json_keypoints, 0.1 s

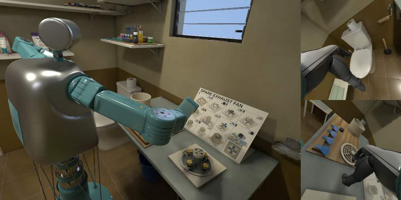R 443 -403 118, 0 -1 -100, 56 83 0, 30, tips 17 14 119, 16 73 107, 6 44 73. L 366 446 157, 0 0 -100, -91 -42 0, 96, tips 15 12 123, 21 -106 124, 4 -106 125. Base. Camera -194 -767 627, 69 59 -42, 66 -75 4
{"right": {"points": [442.6, -402.2, 238.3, 428.8, -423.4, 118.4, 456.3, -382.2, 118.2], "thumb": [16.5, 14.0, 119.1], "index": [16.5, 73.5, 107.3], "middle": [5.9, 43.6, 73.5]}, "left": {"points": [365.4, 446.6, 276.5, 313.0, 421.7, 156.5, 418.0, 471.0, 156.6], "thumb": [15.2, 11.9, 123.1], "index": [21.2, -105.6, 124.3], "middle": [4.1, -106.2, 125.3]}, "base": [0.0, 0.0, 0.000]}

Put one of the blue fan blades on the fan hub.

{"right": {"points": [435.7, -349.5, 237.6, 425.4, -367.6, 117.5, 446.8, -331.0, 117.6], "thumb": [16.3, 19.9, 106.4], "index": [17.0, 68.1, 107.6], "middle": [6.9, 43.5, 74.4]}, "left": {"points": [365.3, 446.6, 276.7, 313.0, 421.6, 156.7, 418.0, 470.8, 156.7]}}
